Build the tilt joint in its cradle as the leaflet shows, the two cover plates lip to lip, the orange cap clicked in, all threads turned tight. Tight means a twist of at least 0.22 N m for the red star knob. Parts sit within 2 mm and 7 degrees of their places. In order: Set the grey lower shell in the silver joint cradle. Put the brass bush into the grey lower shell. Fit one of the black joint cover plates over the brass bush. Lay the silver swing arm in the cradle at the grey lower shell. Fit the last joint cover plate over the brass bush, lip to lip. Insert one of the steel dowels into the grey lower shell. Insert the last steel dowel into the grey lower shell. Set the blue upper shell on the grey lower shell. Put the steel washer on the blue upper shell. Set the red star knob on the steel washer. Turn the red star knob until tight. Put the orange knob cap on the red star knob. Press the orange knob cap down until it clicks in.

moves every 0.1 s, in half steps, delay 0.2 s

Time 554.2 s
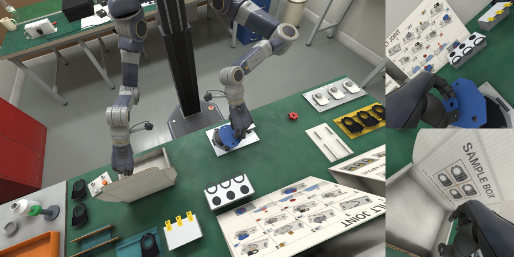C558 R409669308465594498522506403032t515514624i515579625m506543574r490540566l479539559e401657398 L522667345500600499469501595024t515476624i523438626m506436624r490457556l478458551e575618421

R398498464494534502500 L490518512
R400498463496532501500 L498506505500500500500t502485496i499510496m500505498
R401502465496532501500
R407510469494530502500
R429530476496524501500 Li498509497
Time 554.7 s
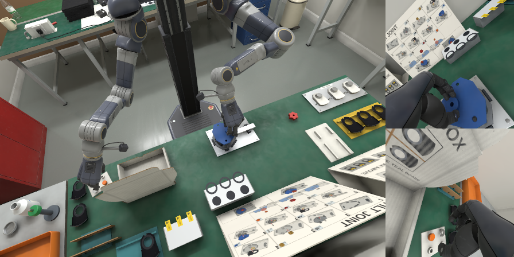C558 R381669297465594506490503401032t515514624i515579625m506543574r490540566l479539559e396651392 L517672349500600500467500594024t515477624i524439626m506436624r490457556l478458551e573622421

R451548484496516501500
R478554493
R496548500499502503500
R503528503
Re496498501
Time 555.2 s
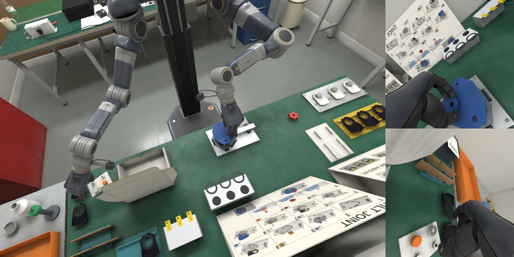C558 R366680292466594510474501403032t515514624i515579625m506543574r490540566l479539559e394648388 L517672349500600500467500594024t515477624i524439625m506436624r490457556l478458551e573622421

hold
R501496502
Rt500504500i500496500
Rt500505500i500495500 L501498502499500503500
R501500502i500495500 L503500503
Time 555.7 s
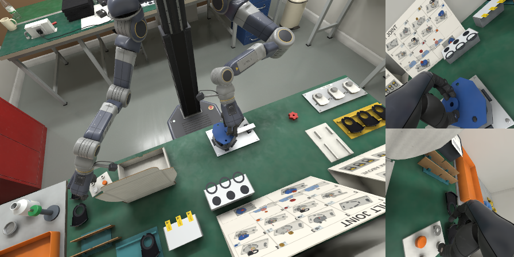C558 R366682292465593510474500404032t515514624i515579625m506543574r490540566l479539559e394648389 L517672349500600500467500594024t515477624i524439625m506436624r490457556l478458551e573622421

R503514501499500498500t500504500i500496500 L503504503499498503500
R505528502t500499500i500499500 L501510504
R503530503t500504499i500494499m500500499r500500499l500500499 L501512502
R503524501498500501500t500502500i500498500m501500500r500500501l500500501 L501512502
R503514501t500503500i500496500r499500500l501500500 L501514502
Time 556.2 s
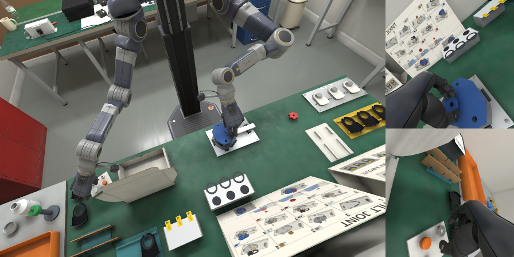C558 R367687292466594510474500404024t515519624i515573626m506543574r490540566l479539559e394649390 L517673349498600499466500594024t515477624i524439625m506436624r490457556l478458551e573623422

R501504504i500501500m500500501r500500501l501500501 L501514504
L501514504
L501516502
Rt500499500 L501516502
L501512502
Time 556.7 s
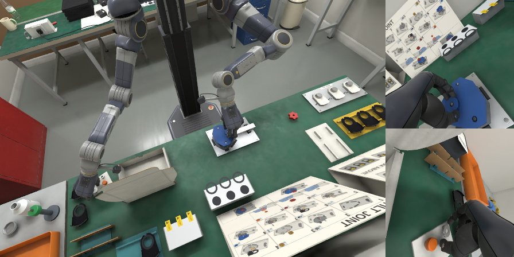C558 R367689292466594509474500404020t515522624i515571625m506543574r490540566l479539560e395649390 L517677349498600499466500594024t515477624i524439625m506436624r490457556l478458551e573625423

L501506502
Rt500499501
hold
Lt503484497
Rt500504500i499497500 Lt502488498i499507498m500504499
Rt500506500 Lt501496499i500502499m500501499
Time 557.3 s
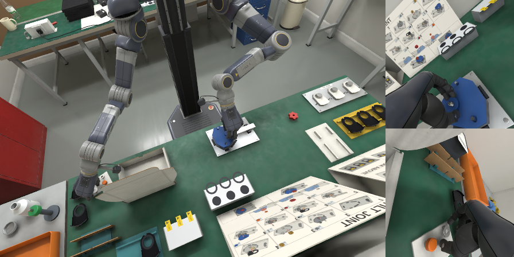C558 R367689292466594509474500404020t515522624i515571625m506543574r490540566l479539560e395649390 L517680349498600499466500594024t515477624i524439625m506436624r490457556l478458551e572627423

Rt501507499i500496500 Lt500501500i500499500m500499500
Rt500506499i500496500 L501500502t500502500i500498500m500498500
Rt500506500i500496500 Lt500503500i500497500m500497500
Rt500504500i500496500 Lt500504500i500496500m500496500
Rt500504500i500495500 Lt500507500i500487500m500492501r500502504l500502504
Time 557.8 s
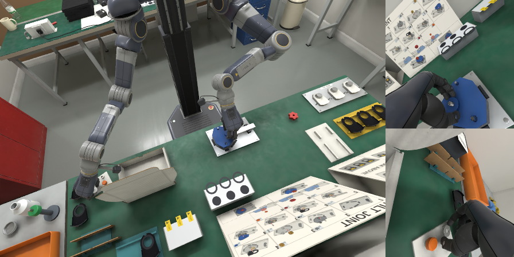C558 R367689292466594509474500404014t515527624i515568625m506543574r490540566l479539560e395649390 L517680349498600499466500594027t515479624i524437626m506435624r490457556l478458551e572627423

Rt501502499i500498499 Lt500505500i500489500m500493501r500501503l500501503
Rt501506498i501494498m500500498r500500498l500500498 Li499491500m500495501r500502506l501502505
Rm500500497r500500497 Lt500499500r500501504l500500503
Rt501504499i501497499m500500497l500500497 L501496502i500499500m500498500l500500503
Rm500500497r500500497 L501486502t500497500i500501500r500500502l500500502e504488494
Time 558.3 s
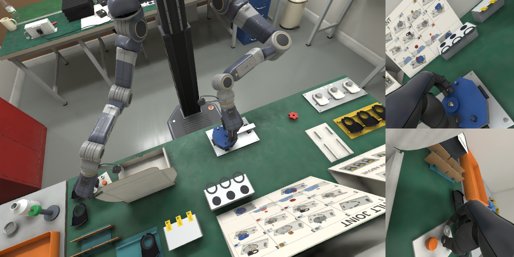C558 R367689292466594509474500404009t514530624i515565625m506543574r490540566l479539559e395649390 L517680349498600499466500594045t515485624i524424625m506426625r490459560l478460555e572627423

Rm500500497l500501498 L501474502m500499500r500500502
Rr500501498l500501498 L501470504r500500502l501500501
L501474502i500501500r500500502l501500501
L501484502r500500502
Ll500501501
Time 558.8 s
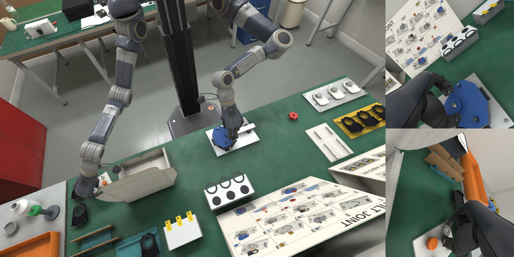C558 R367689292466594509474500404009t515530624i516565625m506543569r490540562l479540556e395650390 L517676349498600499466500594044t515483624i524424625m506424625r490460564l478460558e573624422

hold
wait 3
R503498503
hold
hold
hold
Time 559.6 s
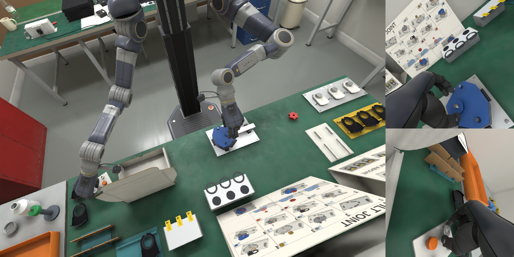C558 R367689292466594509474500404009t515530624i516565625m506543569r490541561l479540555e395650390 L517674349498600499466500594043t515482624i524424625m506424625r490460566l479461559e573624422

Lt500501500i500498500m500501500
Lt500507501i498491501m499509497
Lt500517501i495480501m498525480
Lt500524500i494479500m500530459
Lt500522498i494481497m501520461
Lm501506477
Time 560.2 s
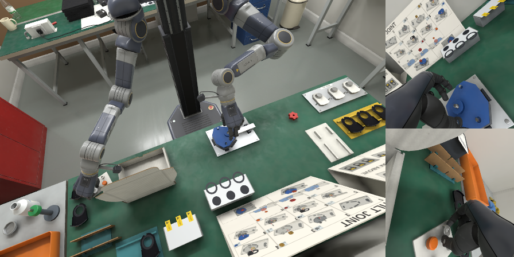C558 R367689292466594509474500404009t515530624i516565625m506543569r490541561l479540555e395650390 L517674349498600499466500594050t515490625i521413627m505437618r490460566l479461559e573624422

Lm500502491
Lm500500494
hold
R501484502 L508492505t501488501i500508501
R501460502 L525476510t501484501i500511501
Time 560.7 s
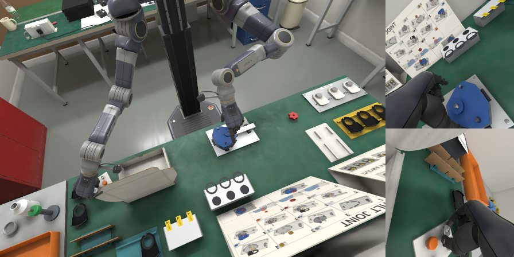C558 R367689292466594509474500404009t515530624i516565625m506543569r490541561l479540555e395650390 L517674349498600499466500594071t514512623i515395624m506457577r490460566l479461559e573624422

R501434504 L549470518500498500500t500486501i499512501e533482530
R506418504 L576478527t500488500i500508499e545484551
R524422512500494500500 L593490531500496500500t500494500i500510499e549492567
R554440524500486500500 L598496531500496500500t500494500i500510500e545496575
R577464535500478500500 L600498533500496500500t500496500i500505500e540494577
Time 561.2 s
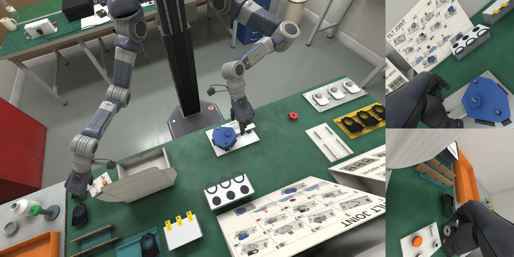C558 R367677292466594509474499404009t515530624i516565625m506543569r490541561l479540555e394647389 L527669352499600499465500594046t515494625i515409626m506457575r490460566l479461559e580621429

R591484538500474500500 L600498533501496497500t500499500i500502500e535492576
R597496542502474499500t502505499m500501499r499500499 L600500533501496497500t500495500i500506500m500500498r500500498l500499499e528490575
R599498541502474499500i500495499 L599500531500496500500t500501500i500501500m500500499r499500500l501500500e522492575
R599500541500472500500t501506499m500501498r500501498l500500499 L598500531500496500500t500495500i500506500m500500499r500500499l500500499e519488572
R599500541500472500500t500507498i500494499m500500498r500501498l500501498 L598498531500496500500t499500500i500499500m500500501r500500501l500500501e514486565
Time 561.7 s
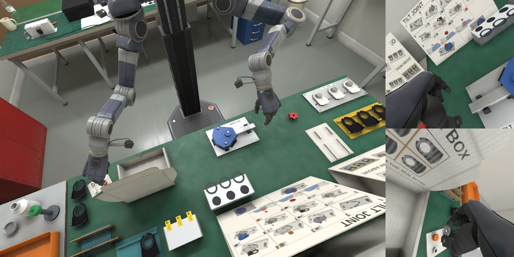C558 R391669301465594501496499400009t516530624i516565625m506544568r490541561l479540555e397654395 L557669362500600500461500592033t515487625i515421625m506457574r490460565l478461559e591619450

R597500542501472497500m500500498r500501498 L598498531500496500500t499500500e509488563
R597500540501472497500t500505499 L598498531499494498500t500501500i500497500e504492556
R597500540500474500500 L596502532e503488546
R597500540500474500500t500503499i501496499 L592510529500496500500
R595498541500472500500m500500501r500500501l501499501 L576524525500496500500
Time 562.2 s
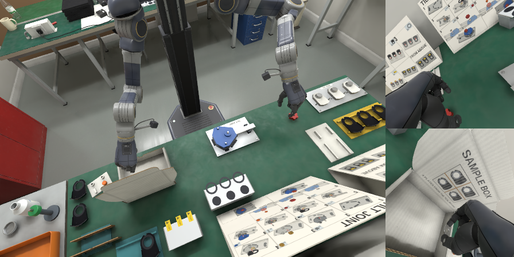C558 R418669312466594491522499403009t516531624i515565625m506544565r490542558l478541553e403660402 L584669370500600500457500590033t515486625i515420625m506457574r490460566l478461560e594616469

R597500540502472499500m500500502 L551544517
R597500540502472499500r500499501e511504500 L528554511
R595500541499474498500e510502498 L508550505
R593500542499474498500 L500534500
R595498541500472500500 L496516501
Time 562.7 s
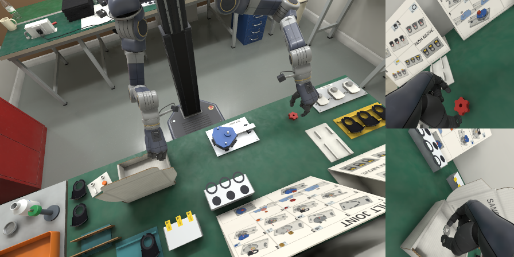C558 R442669321469594484544500410009t516530624i515566625m507544567r490542559l479540554e408663405 L599678375499600500456500590033t515486625i515420625m506457574r490460566l478461560e593619477

R594498539500472500500
R594500539499472498500
R595500541501472497500
R595500541502474499500
R594500539500474500500e521484466
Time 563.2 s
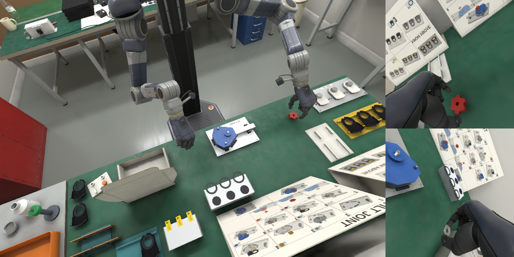C558 R472669333475594475568499427009t516530624i515566625m507544567r490541560l479540554e413663403 L599683375500600500456500590033t515486625i515420625m506457574r490460566l478461560e592621477

R594498539499472498500e523482465
R594498539499472498500 L498498501
R595500541499472498500
R592504540500474500500t499503499m500500501r500500501l500500501
R585508538500474500500
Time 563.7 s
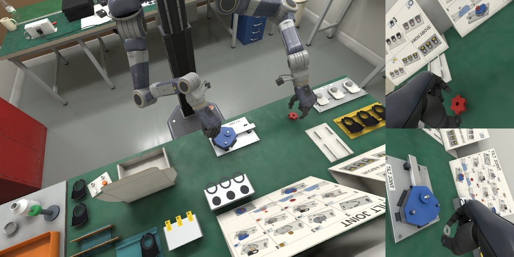C558 R499669344482594470584499447009t516530624i515566625m507544567r490541560l479540554e420659394 L599683375500600500456500590033t515486625i515420625m506457574r490460566l478461560e592621477

R569516529501480497500
R541528519501488497500
R516528509499494498500
R503514503
hold
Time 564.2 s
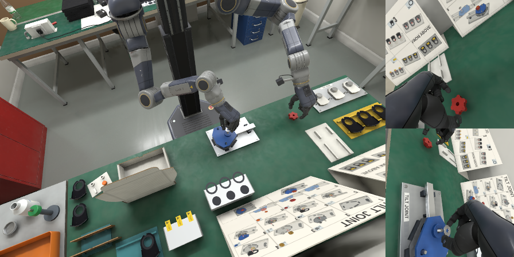C558 R517674351487594468593500462010t515530624i515565625m507544568r490541561l478540555e429655390 L599683375500600500456500590033t515486625i515420625m506457574r490460566l478461560e592621477

R496498501
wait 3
R496498500 L496498500
hold
hold
R496500501
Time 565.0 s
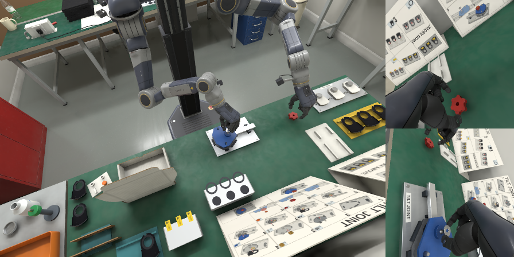C558 R518675351488594467593499463010t515530624i515565625m507544568r490541561l478540555e429656391 L599683374500600500456500590033t515486625i515420625m506457574r490460566l478461560e592621477

hold
L498500501
R497500499499498498500 L496514501
R496502500500496496500 L496528501502498499500e497510493
R496506500 L496532501e496510491
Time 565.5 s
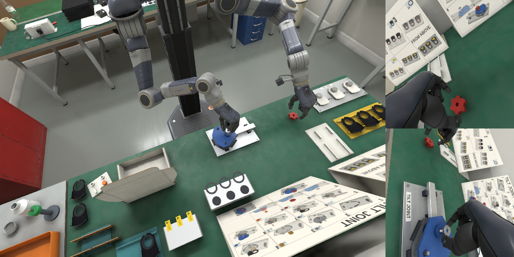C558 R517675351488594467593499463010t515530624i515565625m507544568r490541561l478540555e429656391 L599683374500600500456500590033t515486625i515420625m506457574r490460566l478461560e592621477

R498510501 L496526501
R498512501 L498514501
R499510503t501503500
L498498501
R496502501
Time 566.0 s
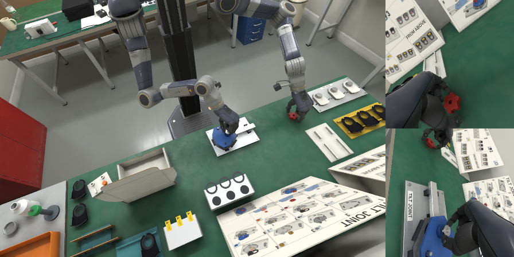C558 R517677351490594467593497464010t514530624i515565625m507544568r490541561l478540555e427657392 L599690374500600501455500589033t515486625i515420625m506457574r490460566l478461560e591624475

hold
hold
R498498501i500497499 Lt500495500i500504500
Rt500501500i500499500 Li500505500
Rt500499500i500501500 Lt500495500i500505500
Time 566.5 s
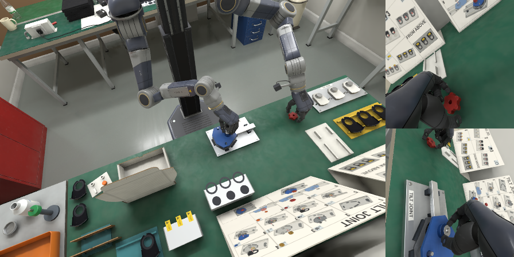C558 R517678351490594467593497464010t515530624i515565625m507544568r490541561l478540555e427658393 L599690374500600500455500589033t515486625i515420625m506457574r490460566l478461560e590624475

Rt500498500i500502500 Lt500496500i500505500
Rt500496500i500503500 Lt500496500i500505500
Rt500496500i500504500 Lt500496500i500505500
Rt500495500m500500502r500500502l500500502 Lt500495500i500505500
Rm500499504 Lt500495500i500505500
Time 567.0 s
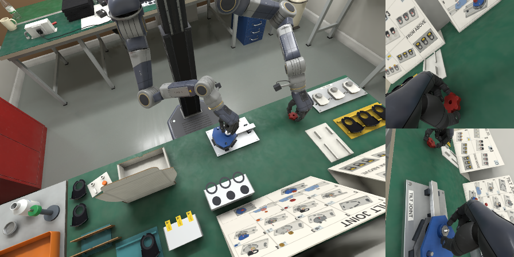C558 R517678351490594467593497464013t515528624i515568625m507544568r490541561l478540555e427658393 L599690374500600500455500589022t515479625i515427626m506457574r490460566l478461560e590624475

Rm500499505r500500502 Lt500499500i500501500
Rr500500502l500500502 Lt500493498i500508498m500500499r500500499l501500499
Rr500500502 Lt501485496i502515496m500500497r500500497l501500497
Rr500500502 Lt502479494i503521494
Rm500501501l501500501 Lt501484496i502517496m500500497r500500497l501500497
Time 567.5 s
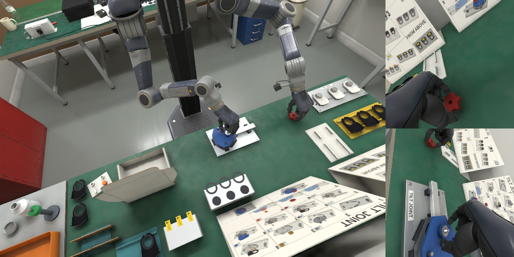C558 R517678351490594467593497464019t515523624i515571625m507543573r490541564l478540558e427658393 L599690374500600500455500589017t515476624i515431625m506457574r490460565l479461559e590624475

Rr500499501 Lt501491498i501509498m500500497r500500497
Rr500499501 Lm500500497r500500497l500500498
Rl500499501 Lm500500497r500500497l500500498
Lm500500497r500500497l500500498
R496494501t500495500i499505500 L498494501
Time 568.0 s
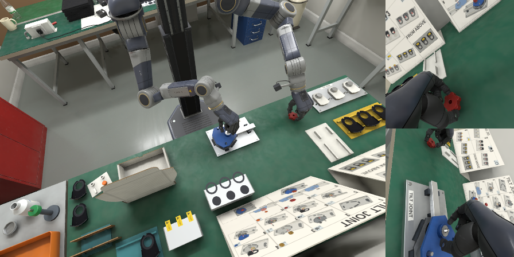C558 R517678351490594467593497464019t515523624i515571625m507544574r490540566l479540559e427658393 L599690374500600500455500589016t515475624i516431626m506457569r490460561l479461555e590624475

R492476501t500491500i499509500 L498470501m500500497r500499498l500499498
R483456496499498498500i500508500e494488479 L498442501
R456450485500492500500 L496422501
R426454475503488501500 L489414500m500499498r499499499l500499499e515456501
R411462469504486500500 L462424491500504500500e515458488
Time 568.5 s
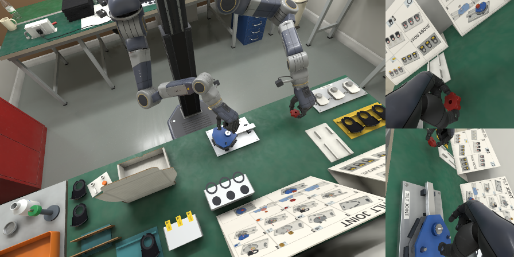C558 R516673350491594467594497465031t515515624i515579625m507544574r490540566l478539560e426657391 L599684374500600500455500589016t515475624i516431626m506456565r490459558l479460552e592622476

R404470468504484500500 L431442481500508500500e510476475
R404474468503486503500 L409468475500510500500r500499499l500499499e504494460
R411478469503486503500 L397486471499512498500e500504449
R431486475503488501500 L392496470499512498500e497508441
R451494482503492501500 L390500469500512500500e494508434
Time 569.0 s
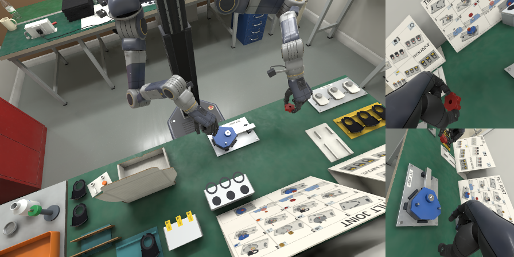C558 R491663341494595468598499479033t515514624i515580625m507544574r490540566l478539560e413656392 L583667370501600500460500592017t515475624i516431626m506455563r490458556l478458551e594614472

R473498491 L391500471500512500500e490508429
L391498471500512500500e486506424
L392498470498512501500e478508420
L392498470498512501500e474508420
L392498470500512500500e466508417
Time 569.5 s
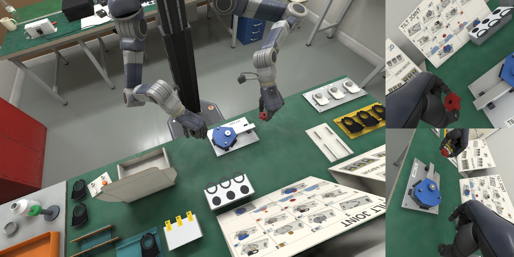C558 R482662338495595470599500484033t515514624i515580625m507544574r490540566l478539560e408656393 L554667361501600500471500596017t515475624i516431626m506455563r490458556l478458551e592616453

L392500470500512500500e459506415
L395504471498512501500e455506421
L405508474498510501500e451508429
R499498503 L431520481500508500500
L458528490
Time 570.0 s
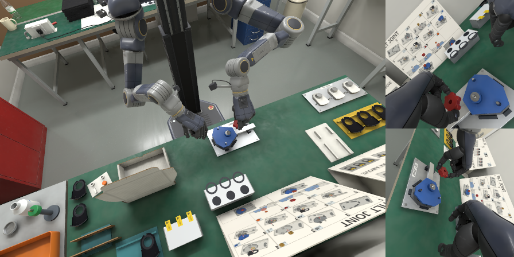C558 R482662338495595470599500483033t515514624i515580625m507544574r490540566l478539560e408656393 L525667352501600499482501598017t515475624i516431626m506455563r490458556l478458551e583618431

L482518498498502501500
L494506502
hold
hold
L501498502
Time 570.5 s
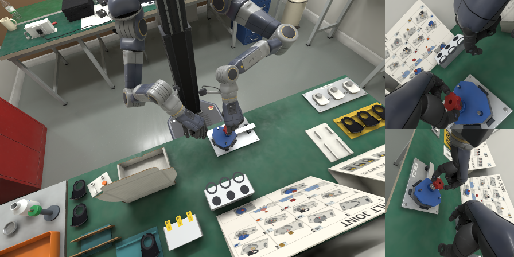C558 R482662338495595470599500483033t515514624i515580625m507544574r490540566l478539560e408656393 L517672350501600499485501599017t515475624i516431626m506455563r490458556l478458551e576621424

hold
L503498501
R501500504
hold
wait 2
L501500504
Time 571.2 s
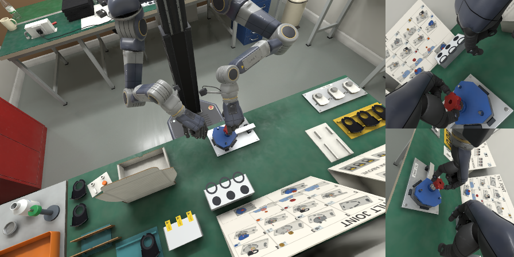C558 R482662338495595470599500483033t515514624i515580625m507544574r490540566l478539560e408656393 L517672350501600499485501599017t515475624i516431626m506455563r490458556l478458551e577621424

L501504504502500499500
L499508503
L499510503
L499510503
L501510502
L499506503
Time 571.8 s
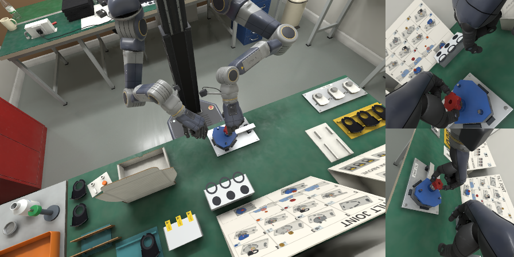C558 R482662338495595470599500483033t515514624i515580625m507544574r490540566l478539560e408656393 L517673350501600500485500599017t515475624i516431626m506455563r490458556l478458551e576621425

hold
Li501511497r500499500
Lt501492498i500510497
Lt501493499i501509498
L501500502t500498500i500503500
Lt500501500i501499500r500501500
